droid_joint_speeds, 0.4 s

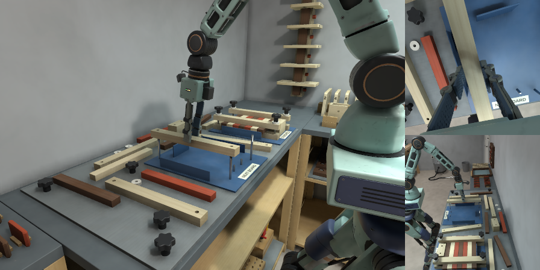R joints 0 24 -7 115 5 33 -3, 500 -48 140, 14 -1 -99, -13 -99 0, 34. Torso joints 366. Base. Camera 143 646 401, 40 -86 -32, -91 -42 0

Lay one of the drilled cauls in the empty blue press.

[0.06, 0.31, 0.07, 0.06, 0.07, -0.37, -0.06, 1.00, 0.000, 0.000, 0.000, 0.000]
